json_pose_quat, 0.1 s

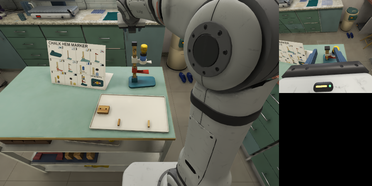R 661 184 417, 77 3 -63, 5 -100 2, 57. Base. Camera 3 150 667, 68 0 -73, 0 -100 0
{"arm": {"position": [0.661, 0.184, 0.417], "rotation": [0.001, -0.903, -0.026, -0.428], "gripper": 0.057}, "base": [0.000, 0.000, 0.000]}

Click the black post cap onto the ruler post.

{"done": true}
